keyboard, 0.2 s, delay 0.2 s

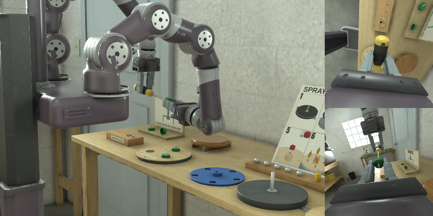R 28 247 1557, -58 -17 80, 80 4 60, 28. L -66 216 1682, -7 99 8, 81 1 59, 32. Base. Camera 447, 0 17 99, 100 -1 0

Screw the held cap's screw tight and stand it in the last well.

R> k10 q3 j14 x9 L> x32
